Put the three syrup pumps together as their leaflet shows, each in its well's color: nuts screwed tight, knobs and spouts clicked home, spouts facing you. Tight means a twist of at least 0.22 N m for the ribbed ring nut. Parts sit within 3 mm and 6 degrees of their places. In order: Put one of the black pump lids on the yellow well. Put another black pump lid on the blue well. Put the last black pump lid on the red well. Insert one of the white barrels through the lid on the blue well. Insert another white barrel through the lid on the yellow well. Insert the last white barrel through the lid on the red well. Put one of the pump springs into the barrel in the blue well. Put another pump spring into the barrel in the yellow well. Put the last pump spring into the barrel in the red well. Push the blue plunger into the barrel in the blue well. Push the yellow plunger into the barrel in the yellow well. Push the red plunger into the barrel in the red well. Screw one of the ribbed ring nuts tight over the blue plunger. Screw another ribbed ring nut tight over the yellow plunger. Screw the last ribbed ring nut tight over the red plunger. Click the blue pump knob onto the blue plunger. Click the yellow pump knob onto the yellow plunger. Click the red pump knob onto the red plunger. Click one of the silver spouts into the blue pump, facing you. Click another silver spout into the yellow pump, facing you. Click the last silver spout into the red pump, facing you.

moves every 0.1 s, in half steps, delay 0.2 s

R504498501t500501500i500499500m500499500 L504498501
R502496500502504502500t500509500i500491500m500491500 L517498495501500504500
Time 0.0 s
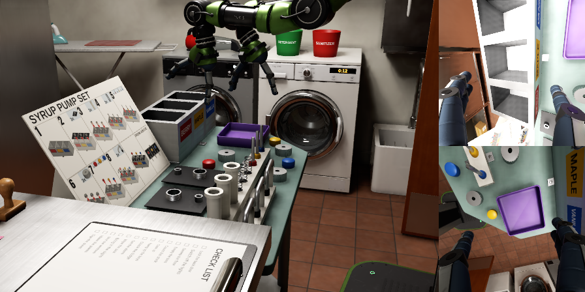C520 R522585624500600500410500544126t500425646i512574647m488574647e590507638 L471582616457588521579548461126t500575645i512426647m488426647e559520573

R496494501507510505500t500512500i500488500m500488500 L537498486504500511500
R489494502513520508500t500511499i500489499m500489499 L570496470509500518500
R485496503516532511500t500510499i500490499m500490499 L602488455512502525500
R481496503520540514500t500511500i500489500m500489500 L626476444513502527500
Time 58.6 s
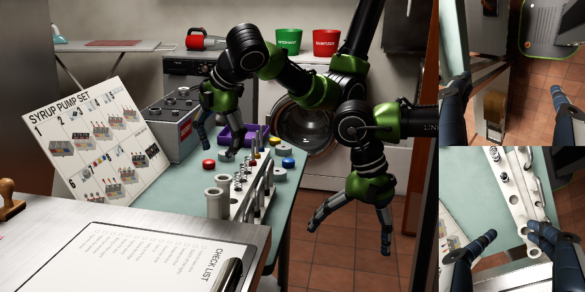C520 R496589494500600501584500446049t500467645i512533647m488533647e570568536 L560621455475597506593525475126t500575645i512426647m488426647e638545431

R506516479
hold
hold
hold
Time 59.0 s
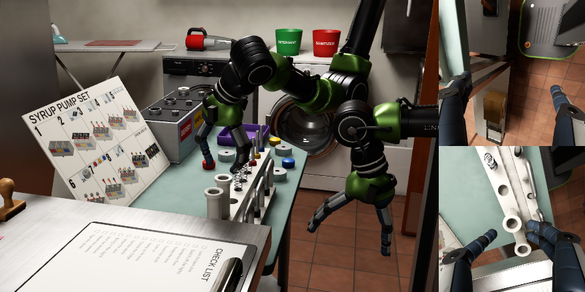C520 R497593486500600500586500448049t500467645i512533647m488533647e570567533 L560621455475597506593525475126t500575645i512426647m488426647e638545431

hold
hold
hold
R501500506
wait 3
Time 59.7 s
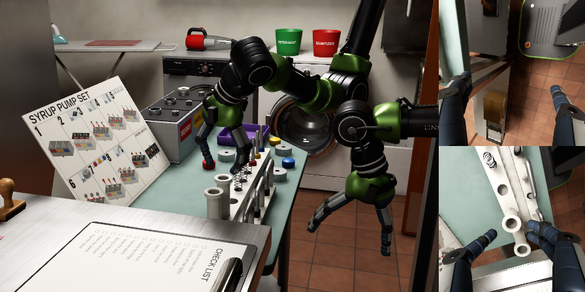C520 R497594486500600500586500448049t500467645i512533647m488533647e570567533 L560621455475597506593525475126t500575645i512426647m488426647e638545431

hold
R501518504
R501536504500502502500
R501548504
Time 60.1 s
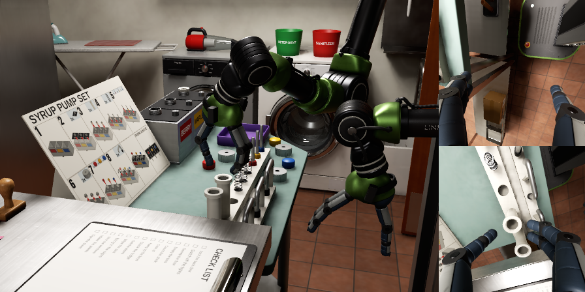C520 R497594486500600500586500448049t500467645i512533647m488533647e570568533 L560621455475597506593525475126t500575645i512426647m488426647e638545431

R501546504t500504501i500496500m500496500
R502532502t500508500i500492500m500492500
R502520502t500512497i500490498m500490498
Rt500503500i500497500m500497500
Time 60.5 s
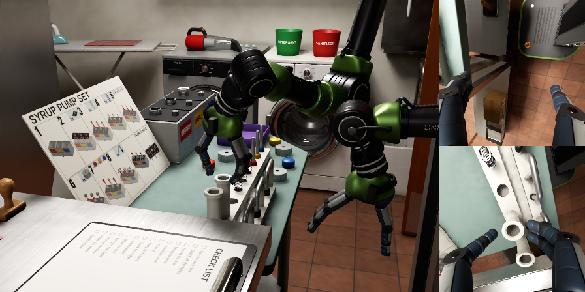C520 R497600486500600500585500448046t500468646i512531647m488532647e572568534 L560621455475597506593525475126t500575645i512426647m488426647e638545431

Rt500503501i500496500m500495500
Rt500512497i500490498m500489498
Rt500531485i500475491m500475491
Rt500541475i500467485m500467485
